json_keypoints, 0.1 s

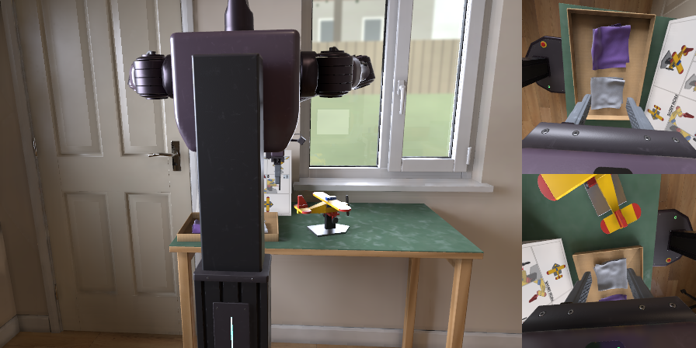R 455 -76 208, 3 1 -100, -100 -2 -3, 60. L 453 104 209, 3 -1 -100, 100 2 3, 60. Base. Camera -863 -130 514, 97 9 -21, 9 -100 -1
{"right": {"points": [450.7, -77.2, 328.2, 494.7, -75.1, 209.6, 414.7, -76.7, 206.9]}, "left": {"points": [448.7, 106.0, 328.6, 492.3, 105.1, 210.0, 412.7, 103.7, 207.5]}, "base": [0.0, 0.0, 0.000]}

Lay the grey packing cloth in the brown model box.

{"right": {"points": [459.7, -91.5, 342.1, 500.0, -91.6, 222.2, 419.9, -92.2, 222.0]}, "left": {"points": [458.6, 107.1, 342.0, 499.2, 106.8, 222.2, 419.6, 106.1, 221.7]}, "base": [0.1, -0.1, 0.000]}
